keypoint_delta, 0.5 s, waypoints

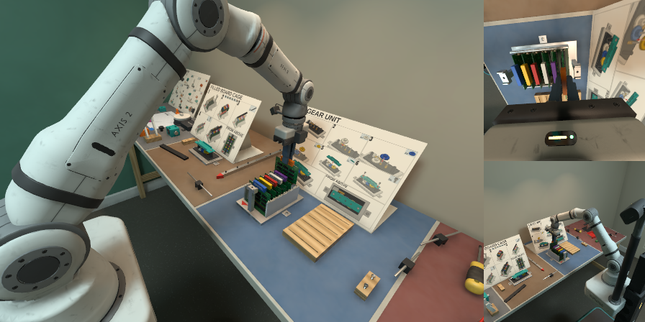R 163 362 638, 0 100 0, 78 0 62, 9. Base. Camera 517, 2 51 86, 100 -3 0

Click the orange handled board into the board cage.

R499510500508499506494499495 B500500500
